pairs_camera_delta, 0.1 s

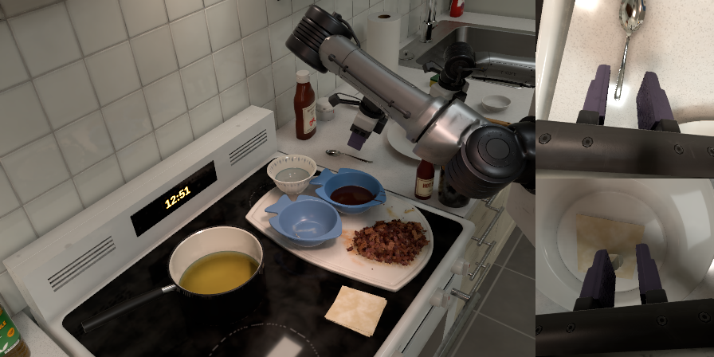R 486 -180 1350, -1 70 72, 85 -38 37, 25. L 245 -105 1311, -22 68 70, 46 -56 69, 30. Base. Camera 1677, -10 -81 -58

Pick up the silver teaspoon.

R: position x=+0 y=+0 z=+0 | L: position x=+7 y=+24 z=+12 rotation rx=-0.2 ry=+0.0 rz=-0.8 | base forward=+0 left=+0 turn_left=+0.0
